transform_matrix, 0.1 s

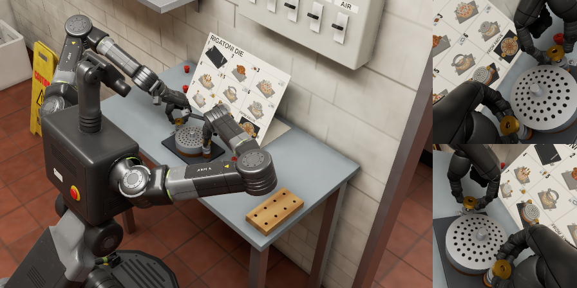R 431 -76 89, -13 15 -98, 77 64 0, 22, tips 16 27 124, 24 63 125, 6 64 125, -10 42 56, -22 42 51. L 432 75 91, 0 0 -100, -90 44 0, 22, tips 15 -26 124, 24 -62 126, 6 -63 125, -10 -43 56, -22 -41 51. Base. Camera -430 -1054 1245, 51 54 -67, 73 -68 0
right matrix: -0.630 0.766 -0.128 0.431 0.752 0.643 0.148 -0.076 0.196 -0.002 -0.981 0.089; gripper: 0.022; thumb: 0.016 0.027 0.124; index: 0.024 0.063 0.125; middle: 0.006 0.064 0.125; ring: -0.010 0.042 0.056; little: -0.022 0.042 0.051
left matrix: -0.441 -0.898 0.003 0.432 -0.898 0.441 0.000 0.075 -0.001 -0.002 -1.000 0.091; gripper: 0.022; thumb: 0.015 -0.026 0.124; index: 0.024 -0.062 0.126; middle: 0.006 -0.063 0.125; ring: -0.010 -0.043 0.056; little: -0.022 -0.041 0.051
base: 0.000 0.000 0.000

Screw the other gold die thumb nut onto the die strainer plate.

right matrix: -0.630 0.766 -0.128 0.431 0.751 0.643 0.148 -0.076 0.196 -0.003 -0.981 0.091; gripper: 0.007; thumb: 0.016 0.043 0.120; index: 0.023 0.055 0.123; middle: 0.005 0.055 0.122; ring: -0.010 0.042 0.057
left matrix: -0.442 -0.897 0.002 0.432 -0.897 0.442 0.000 0.075 -0.001 -0.002 -1.000 0.092; gripper: 0.007; thumb: 0.017 -0.043 0.119; index: 0.022 -0.053 0.123; middle: 0.006 -0.055 0.122; ring: -0.011 -0.042 0.056; little: -0.021 -0.041 0.051
